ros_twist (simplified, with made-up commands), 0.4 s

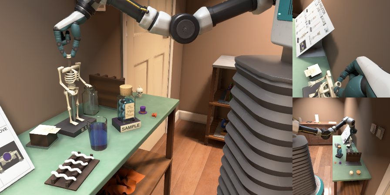R 703 -157 274, -1 10 -99, 94 33 2, 4, tips 15 33 125, 16 58 126, 7 45 63, -10 43 56, -22 42 51. Base. Camera 483 681 427, -5 -94 -34, -100 4 2

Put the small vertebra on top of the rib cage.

twist: {linear: {x: 0.000, y: -0.001, z: -0.015}, angular: {x: 0.00, y: -0.01, z: 0.00}}
gripper: {position: 0.000}
thumb: {thumb_x: 0.000, thumb_y: 0.000, thumb_z: 0.000}
index: {index_x: 0.000, index_y: 0.000, index_z: 0.000}
middle: {middle_x: 0.000, middle_y: 0.000, middle_z: 0.000}
ring: {ring_x: 0.000, ring_y: 0.000, ring_z: 0.000}
little: {little_x: 0.000, little_y: 0.000, little_z: 0.000}
cmd_vel: {linear: {x: 0.000, y: 0.000}, angular: {z: 0.000}}
